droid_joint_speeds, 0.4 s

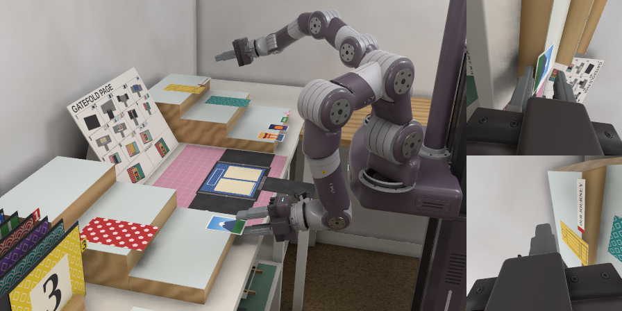R joints 42 57 2 63 -81 -40 154, 672 -548 233, 95 0 -31, -31 1 -95, 0. L joints 44 20 72 109 -42 -89 75, 380 292 51, 96 1 -28, 28 0 96, 32. Torso joints 700. Base. Camera 161 1339 713, 21 -89 -41, -97 -24 2

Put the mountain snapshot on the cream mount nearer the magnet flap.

[0.00, 0.00, 0.00, 0.00, 0.00, 0.00, 0.00, 1.00, -0.01, -0.01, 0.00, 0.01, 0.01, 0.00, 0.00, 1.00, 0.000, 0.000, 0.000, 0.000]
